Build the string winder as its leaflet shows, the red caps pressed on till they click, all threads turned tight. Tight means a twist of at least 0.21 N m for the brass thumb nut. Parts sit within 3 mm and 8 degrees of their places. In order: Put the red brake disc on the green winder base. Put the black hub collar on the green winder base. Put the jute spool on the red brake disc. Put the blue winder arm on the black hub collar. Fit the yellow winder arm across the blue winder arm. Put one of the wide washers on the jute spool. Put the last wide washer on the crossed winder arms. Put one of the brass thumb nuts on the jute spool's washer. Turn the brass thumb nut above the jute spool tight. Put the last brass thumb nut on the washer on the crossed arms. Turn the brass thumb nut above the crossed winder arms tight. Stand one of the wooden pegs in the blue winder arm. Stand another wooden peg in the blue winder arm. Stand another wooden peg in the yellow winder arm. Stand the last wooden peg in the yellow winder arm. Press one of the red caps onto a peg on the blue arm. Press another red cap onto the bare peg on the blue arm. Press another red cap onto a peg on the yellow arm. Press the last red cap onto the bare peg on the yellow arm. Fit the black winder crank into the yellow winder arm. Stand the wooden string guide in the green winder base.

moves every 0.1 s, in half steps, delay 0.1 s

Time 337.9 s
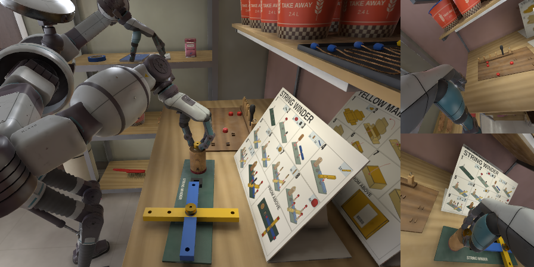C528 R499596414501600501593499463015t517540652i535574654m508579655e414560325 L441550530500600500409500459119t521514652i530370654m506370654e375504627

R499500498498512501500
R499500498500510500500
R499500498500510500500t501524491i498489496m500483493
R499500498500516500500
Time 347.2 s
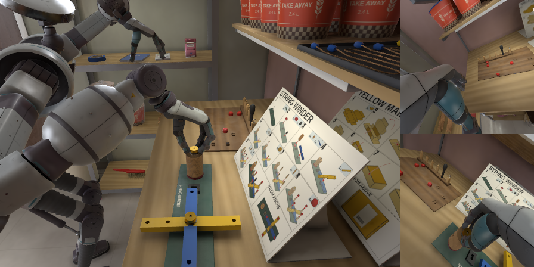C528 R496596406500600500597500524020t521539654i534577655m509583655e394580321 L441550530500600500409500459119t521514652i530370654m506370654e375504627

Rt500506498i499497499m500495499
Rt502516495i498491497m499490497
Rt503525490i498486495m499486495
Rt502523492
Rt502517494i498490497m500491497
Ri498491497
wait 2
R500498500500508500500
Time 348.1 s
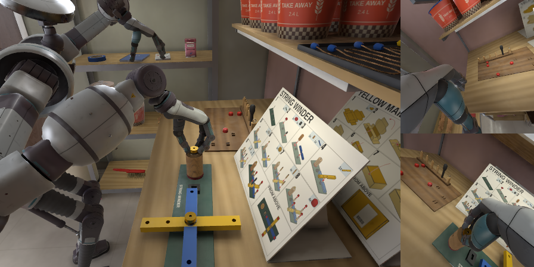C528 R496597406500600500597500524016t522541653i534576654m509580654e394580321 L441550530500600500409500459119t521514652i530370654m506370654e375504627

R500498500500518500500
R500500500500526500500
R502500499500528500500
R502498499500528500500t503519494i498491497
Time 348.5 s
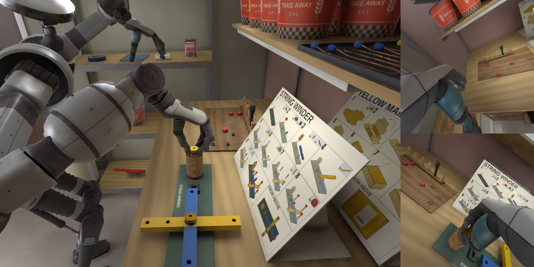C528 R496597406500600500600500508016t520541653i534576654m509580654e396579321 L441550530500600500409500459119t521514652i530370654m506370654e375504627

R502498499500528500500t504522493i498490497m500490496
R503498500500530500500t506524491i498489496m499488495
R503498500500530500500t507525491i497488496m499487495
R502498499498530501500
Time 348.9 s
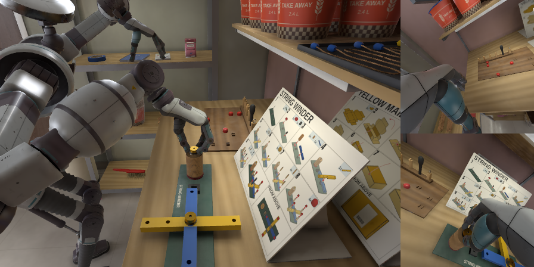C528 R496597406500600501599500488015t517542652i534574654m509580654e400575322 L441550530500600500409500459119t521514652i530370654m506370654e375504627

R503498498498528501500t510526491
R502498499500524500500
R500498497500518500500
R500498497500514500500
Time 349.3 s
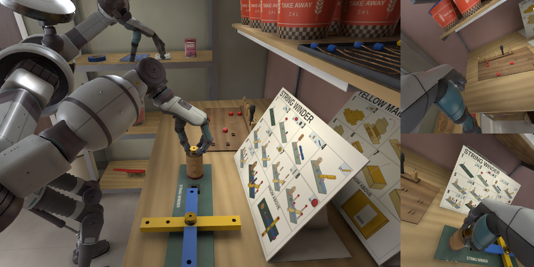C528 R496597407500600501596500472014t515542652i534573654m509580654e404572322 L441550530500600500409500459119t521514652i530370654m506370654e375504627

R500498497498512501500t514526491
R500498497498512501500
R500498497500512500500
R500498497500512500500t515526490m499486494
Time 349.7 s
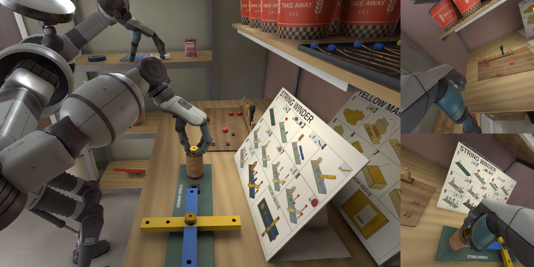C528 R496597407500600500594500465014t515542652i534573654m509581655e406569323 L441550530500600500409500459119t521514652i530370654m506370654e375504627

R499500498500500500500
Rt516526491
hold
hold
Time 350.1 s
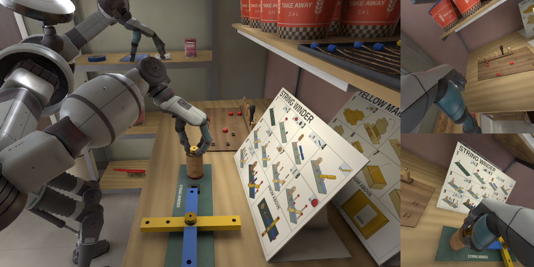C528 R496597407501600500594500466014t515542652i534573654m508581654e406570323 L441550530500600500409500459119t521514652i530370654m506370654e375504627

Rt517526490
Rt516523492i498491497m500487495
Rt507511498i499496499m500494498
R502498499t499500500i499500500m499500500
R500496500t500499500i500501500m500501500
Rm500501500
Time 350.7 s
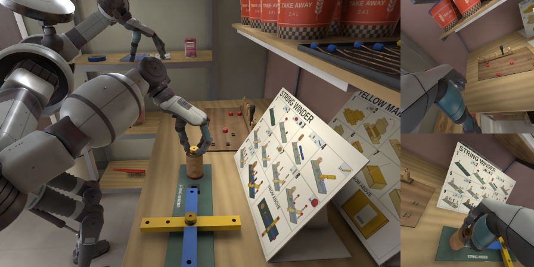C528 R496596407500600500594500466017t514540652i534575654m507582655e406570323 L441550530500600500409500459119t521514652i530370654m506370654e375504627

R499496498t501500500i500501500
R500496497t501499500i500502500m500501500
R500492497t502494500i499507500m500505500
R500486500t504490500i499510500m501507499
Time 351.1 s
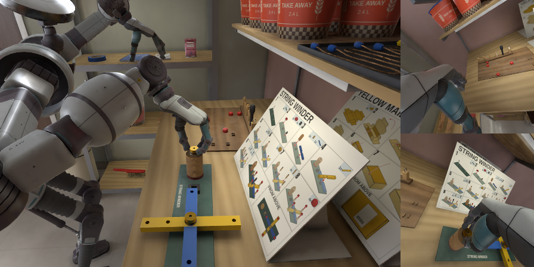C528 R496596407500600500594500465022t515538653i534578654m508584655e406569323 L441550530500600500409500459119t521514652i530370654m506370654e375504627

R500478507500498500500t505491501i499510500m501505500
R502470516500496500500t504495501i500504500m501501500
R511466537500492500500t503499500m500498500
R522466559500488500500m500497500
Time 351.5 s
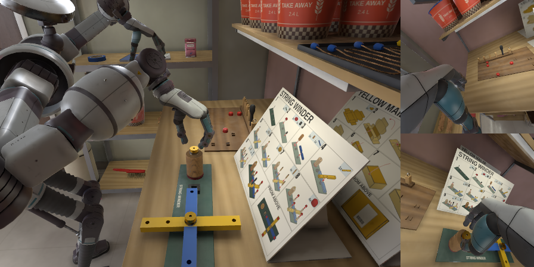C528 R497590410501600501595499468037t520530653i534586654m509588655e411565324 L441550530500600500409500459119t521514652i530370654m506370654e375504627

R535470582500484500500t501501500m500497500
R545472599500480500500
R554478607500478500500
R558486609500478500500
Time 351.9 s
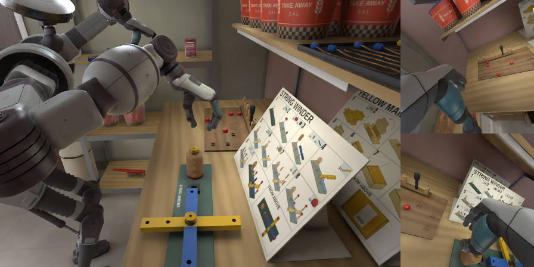C528 R506584430500600500598500481034t521531653i534586654m509585655e428545332 L441550530500600500409500459119t521514652i530370654m506370654e375504627

R560492611502478499500e580414562
R561496609502478499500
R561502609502478499500
R561502609502478499500
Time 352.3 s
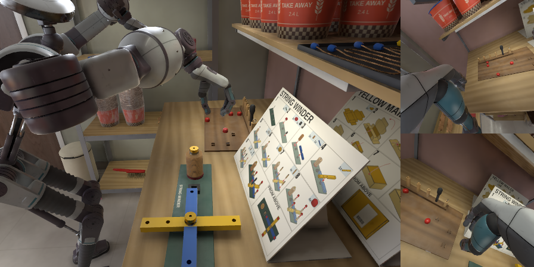C528 R519583454500600499600500497034t521531653i534586654m509585655e445527347 L441550530500600500409500459119t521514652i530370654m506370654e375504627

R560506608502478499500
R562508607502478499500e563462585
R565514604503478498500e559476583
R568516602503476498500e556482586
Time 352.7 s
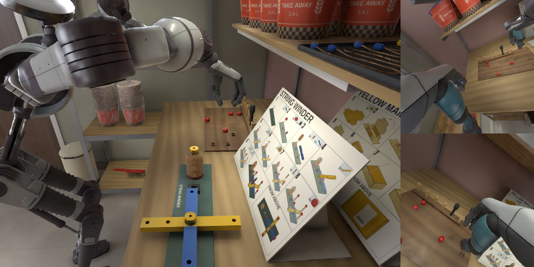C528 R531585477499600499599501513034t521531653i534586654m509585655e459517366 L441550530500600500409500459119t521514652i530370654m506370654e375504627

R573520598502476499500e554490587
R575524591502476499500e551500587
R572532578503476498500e544512574
R567538564503478498500e537522562
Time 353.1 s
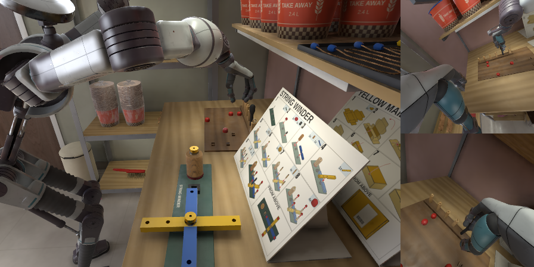C528 R546590496499600499595501531034t521531653i534586654m509585655e470516385 L441550530500600500409500459119t521514652i530370654m506370654e375504627

R556542543503482498500
R542544526502488499500
R529534511502492499500
R518526504
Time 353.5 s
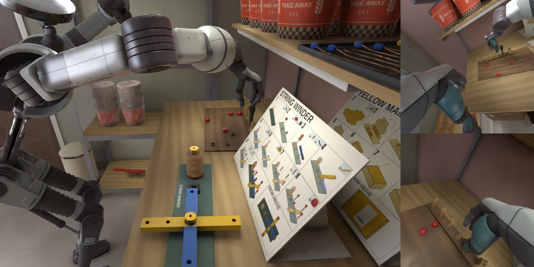C528 R555598504499600500592501540034t521531653i534586654m509585655e475520394 L441550530500600500409500459119t521514652i530370654m506370654e375504627

R509514498
hold
hold
hold
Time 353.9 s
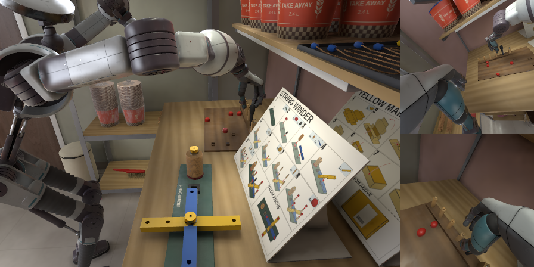C528 R557600504499600500591500540034t521531653i534586654m509585655e475521394 L441550530500600500409500459119t521514652i530370654m506370654e375504627

hold
R501510502t500502500i500499500m500497500
R500522503t500505500i500496500m500495500
R500534503
R500536500i500496500
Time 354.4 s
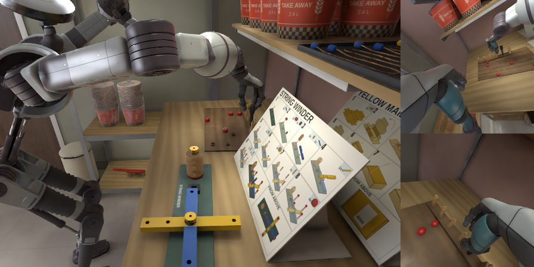C528 R557604504500600500592500540027t521535653i534583654m509581655e476523395 L441550530500600500409500459119t521514652i530370654m506370654e375504627

R500530500t500502499i500499500m500498499
R500518500t501508498i499497499m500496498
R500508500t500499500i500501500m501500500
Rt500503500i500499500m500499500
